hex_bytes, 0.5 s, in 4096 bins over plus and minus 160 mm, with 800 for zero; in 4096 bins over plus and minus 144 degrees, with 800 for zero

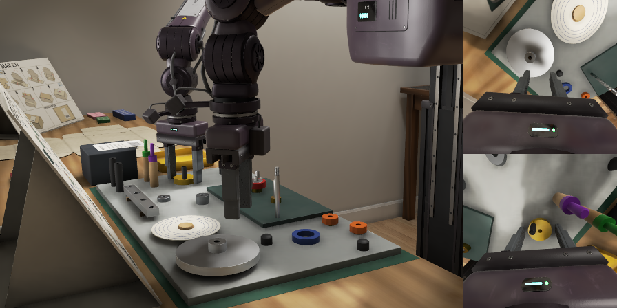R -113 315 1167, 0 100 0, -82 0 58, 63. L 2 249 751, 0 100 0, 35 0 94, 41. Base. Camera 342, -1 23 97, 100 3 0

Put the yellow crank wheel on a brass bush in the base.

7FD7F578C8007FE7F2AEC800800800800800800A1B800800800
